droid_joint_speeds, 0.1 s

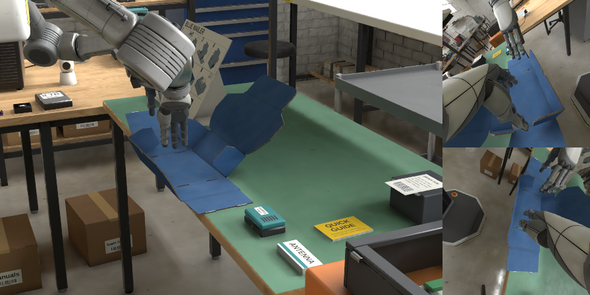R joints 38 61 -78 132 44 -61 11, 400 -203 907, -10 -33 -94, 28 90 -34, 40, tips 30 105 101, 29 155 105, 5 166 110, -19 156 105. L joints 18 32 -31 102 -119 71 139, 462 78 909, -1 0 -100, -22 97 1, 93, tips 10 4 135, 25 -105 136, 6 -106 135, -11 -107 131. Torso joints 882. Base. Camera -53 -1641 1477, 35 87 -35, 93 -38 -2

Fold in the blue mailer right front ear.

[0.00, 0.00, 0.00, 0.00, 0.00, 0.00, 0.00, 0.62, 0.000, 0.000, 0.000, 0.000, 0.000, 0.000, 0.000, 0.000, 0.000, 0.000, 0.000, 0.000, 0.29, -0.18, -0.13, -0.43, 0.20, 0.08, -0.46, 0.13, 0.000, 0.000, 0.000, -0.001, 0.013, 0.002, 0.000, 0.000, 0.000, 0.000, 0.015, 0.000, 0.000, 0.000, 0.000, 0.00]
